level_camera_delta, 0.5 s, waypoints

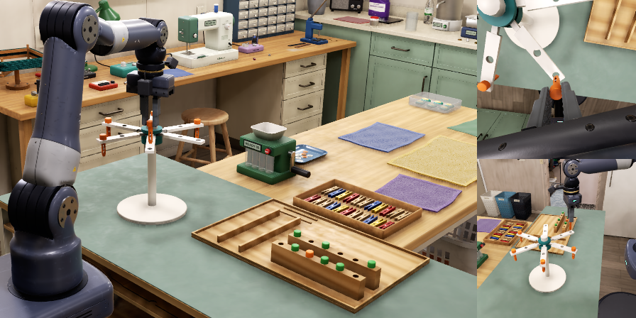R -202 554 1745, -1 100 0, 96 1 -29, 17. Base. Camera 869, 1 35 94, 100 -4 0

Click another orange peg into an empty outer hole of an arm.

R497517499500500500490 B500500500
